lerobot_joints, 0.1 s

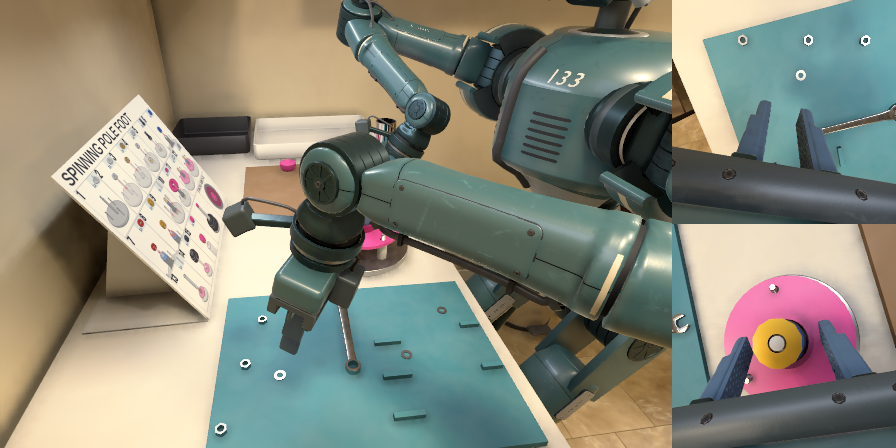R joints 109 27 -116 140 -120 81 121, 356 -97 95, 50 -4 -86, -7 -100 1, 66. L joints 94 56 -91 103 -93 78 19, 507 243 134, 23 -12 -97, -48 -88 -1, 27. Torso joints 358. Base. Camera 517 580 477, -14 -85 -52, -99 16 0
{"right_j1.pos": 108.5, "right_j2.pos": 27.4, "right_j3.pos": -115.8, "right_j4.pos": 139.6, "right_j5.pos": -119.9, "right_j6.pos": 80.9, "right_j7.pos": 120.8, "right_grip.pos": 60, "left_j1.pos": 93.9, "left_j2.pos": 55.7, "left_j3.pos": -91.1, "left_j4.pos": 102.8, "left_j5.pos": -92.5, "left_j6.pos": 77.6, "left_j7.pos": 18.8, "left_grip.pos": 24, "t1.pos": 358.3, "forward.pos": 0.0, "left.pos": 0.0, "turn_left.pos": 0.0}

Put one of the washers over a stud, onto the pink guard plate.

{"right_j1.pos": 115.4, "right_j2.pos": 32.3, "right_j3.pos": -111.0, "right_j4.pos": 140.5, "right_j5.pos": -110.5, "right_j6.pos": 80.2, "right_j7.pos": 113.1, "right_grip.pos": 60, "left_j1.pos": 91.3, "left_j2.pos": 46.1, "left_j3.pos": -95.6, "left_j4.pos": 93.3, "left_j5.pos": -91.9, "left_j6.pos": 78.3, "left_j7.pos": 17.7, "left_grip.pos": 24, "t1.pos": 358.2, "forward.pos": -0.1, "left.pos": 0.0, "turn_left.pos": 0.0}
